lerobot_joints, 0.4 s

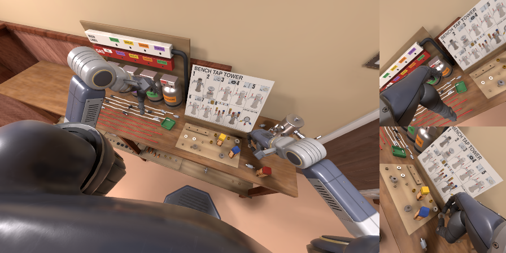R joints 74 56 -101 120 44 -63 19, 414 -162 965, 0 0 -100, 87 50 0, 6, tips 18 32 107, 18 60 108, 6 44 65, -10 42 58, -22 42 52. L joints 74 58 -50 130 60 -108 27, 382 295 1131, 0 0 -100, -100 0 0, 96, tips 15 12 123, 21 -106 124, 4 -106 125, -13 -107 122, -28 -104 102. Torso joints 660. Base. Camera 98 23 1507, 50 18 -85, 33 -94 0
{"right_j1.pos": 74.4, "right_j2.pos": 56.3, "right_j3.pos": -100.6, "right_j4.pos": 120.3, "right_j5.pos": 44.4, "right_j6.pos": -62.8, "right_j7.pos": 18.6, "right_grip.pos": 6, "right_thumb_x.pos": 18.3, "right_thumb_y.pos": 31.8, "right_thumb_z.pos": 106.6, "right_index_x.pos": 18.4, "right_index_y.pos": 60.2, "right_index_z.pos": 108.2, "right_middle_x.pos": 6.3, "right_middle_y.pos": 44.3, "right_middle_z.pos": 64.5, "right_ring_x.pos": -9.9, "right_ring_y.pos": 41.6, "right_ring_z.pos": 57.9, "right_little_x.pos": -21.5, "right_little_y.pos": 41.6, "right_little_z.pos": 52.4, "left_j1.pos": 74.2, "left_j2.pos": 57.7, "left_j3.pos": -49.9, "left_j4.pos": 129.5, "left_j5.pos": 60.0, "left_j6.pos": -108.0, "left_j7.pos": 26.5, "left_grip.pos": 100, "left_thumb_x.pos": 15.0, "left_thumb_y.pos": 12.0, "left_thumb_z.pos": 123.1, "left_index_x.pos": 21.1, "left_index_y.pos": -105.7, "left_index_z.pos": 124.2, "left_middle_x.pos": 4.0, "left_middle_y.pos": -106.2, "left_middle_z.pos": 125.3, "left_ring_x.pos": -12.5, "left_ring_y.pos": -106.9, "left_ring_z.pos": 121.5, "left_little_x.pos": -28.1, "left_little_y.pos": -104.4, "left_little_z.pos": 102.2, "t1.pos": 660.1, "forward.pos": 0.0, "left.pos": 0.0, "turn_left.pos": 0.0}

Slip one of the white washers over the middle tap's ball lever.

{"right_j1.pos": 83.5, "right_j2.pos": 67.8, "right_j3.pos": -89.3, "right_j4.pos": 109.0, "right_j5.pos": 74.6, "right_j6.pos": -60.8, "right_j7.pos": -9.1, "right_grip.pos": 0, "right_thumb_x.pos": 18.2, "right_thumb_y.pos": 34.7, "right_thumb_z.pos": 104.5, "right_index_x.pos": 19.2, "right_index_y.pos": 55.9, "right_index_z.pos": 106.0, "right_middle_x.pos": 6.3, "right_middle_y.pos": 44.4, "right_middle_z.pos": 64.5, "right_ring_x.pos": -9.9, "right_ring_y.pos": 41.8, "right_ring_z.pos": 57.8, "right_little_x.pos": -21.3, "right_little_y.pos": 41.2, "right_little_z.pos": 53.0, "left_j1.pos": 74.1, "left_j2.pos": 57.8, "left_j3.pos": -50.0, "left_j4.pos": 129.5, "left_j5.pos": 59.9, "left_j6.pos": -108.0, "left_j7.pos": 26.6, "left_grip.pos": 100, "left_thumb_x.pos": 15.0, "left_thumb_y.pos": 12.0, "left_thumb_z.pos": 123.1, "left_index_x.pos": 21.1, "left_index_y.pos": -105.7, "left_index_z.pos": 124.2, "left_middle_x.pos": 4.0, "left_middle_y.pos": -106.2, "left_middle_z.pos": 125.3, "left_ring_x.pos": -12.5, "left_ring_y.pos": -106.9, "left_ring_z.pos": 121.5, "left_little_x.pos": -28.1, "left_little_y.pos": -104.4, "left_little_z.pos": 102.2, "t1.pos": 660.0, "forward.pos": 0.0, "left.pos": 0.2, "turn_left.pos": 0.0}
